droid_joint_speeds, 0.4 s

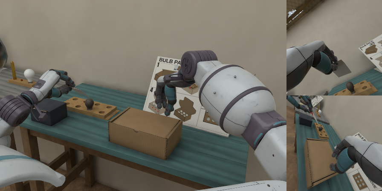R joints 120 50 -69 103 89 -60 -1, 797 -111 172, 9 12 -99, 60 79 15, 28, tips 22 34 153, 30 81 154, 6 82 154. L joints 44 29 0 139 -8 -47 34, 717 288 196, 91 6 -42, -41 -3 -91, 0, tips 22 -49 152, 34 -64 154, 9 -66 154. Torso joints 274. Base. Camera 23 -446 561, 81 45 -38, 49 -87 3

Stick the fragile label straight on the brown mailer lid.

[-0.07, -0.18, 0.16, -0.55, 0.60, -0.28, -1.14, 0.76, 0.000, 0.000, 0.002, -0.001, 0.000, 0.000, 0.000, 0.000, 0.001, 0.27, -0.41, -0.49, -0.08, -0.45, -0.19, -0.11, 1.00, 0.000, 0.000, 0.000, 0.000, 0.000, 0.000, 0.000, 0.000, 0.000, 0.003, 0.000, 0.000, 0.000]
